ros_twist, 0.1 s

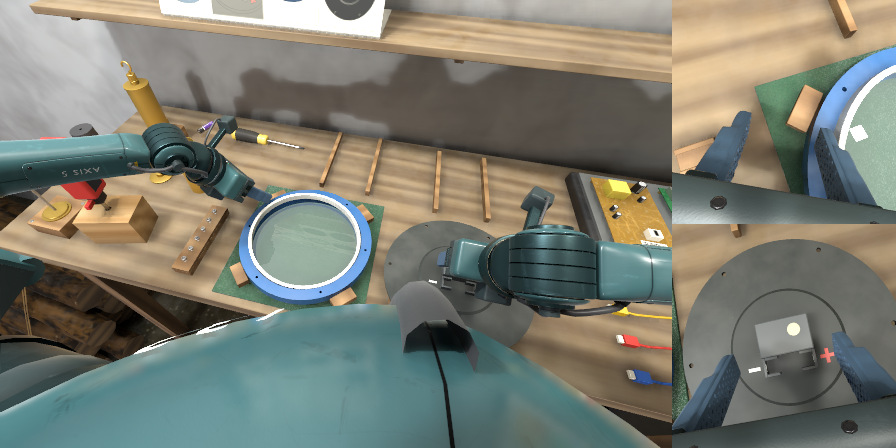R 376 -134 102, 49 0 -87, 0 -100 0, 80. L 492 291 50, 48 -29 -83, -51 -86 1, 55. Base. Head 14 53. Camera 101 18 518, 58 15 -80, 24 -97 0

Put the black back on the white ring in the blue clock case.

right_twist: {linear: {x: 0.000, y: 0.000, z: 0.000}, angular: {x: 0.00, y: 0.00, z: 0.00}}
right_gripper: {position: 0.080}
left_twist: {linear: {x: -0.001, y: -0.016, z: -0.006}, angular: {x: 0.00, y: 0.00, z: 0.00}}
left_gripper: {position: 0.055}
cmd_vel: {linear: {x: 0.000, y: 0.000}, angular: {z: 0.00}}
head: {pan: 0.00, tilt: 0.00}
